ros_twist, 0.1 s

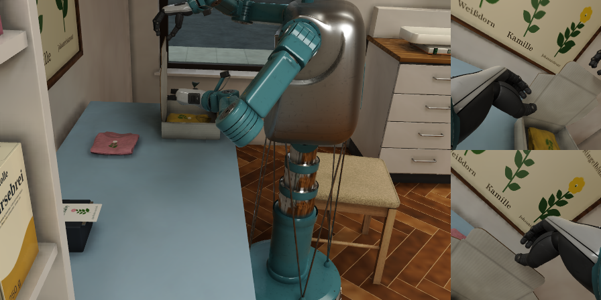R 550 -64 358, 36 11 -93, 89 26 37, 25, tips 15 27 124, 21 66 125, 4 67 125. L 430 102 202, 50 -82 -27, -86 -51 -6, 24, tips 15 -27 124, 21 -67 125, 4 -66 125. Base. Camera -11 1495 710, 18 -88 -44, -97 -22 5

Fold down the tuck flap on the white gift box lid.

right_twist: {linear: {x: 0.000, y: -0.001, z: -0.044}, angular: {x: 0.00, y: 0.00, z: 0.00}}
right_gripper: {position: 0.025}
right_thumb: {thumb_x: 0.000, thumb_y: 0.000, thumb_z: 0.000}
right_index: {index_x: 0.000, index_y: 0.000, index_z: 0.000}
right_middle: {middle_x: 0.000, middle_y: 0.000, middle_z: 0.000}
left_twist: {linear: {x: 0.013, y: 0.035, z: 0.005}, angular: {x: -0.36, y: -0.10, z: 0.16}}
left_gripper: {position: 0.024}
left_thumb: {thumb_x: 0.000, thumb_y: 0.000, thumb_z: 0.000}
left_index: {index_x: 0.000, index_y: 0.000, index_z: 0.000}
left_middle: {middle_x: 0.000, middle_y: 0.000, middle_z: 0.000}
cmd_vel: {linear: {x: 0.000, y: 0.000}, angular: {z: 0.00}}
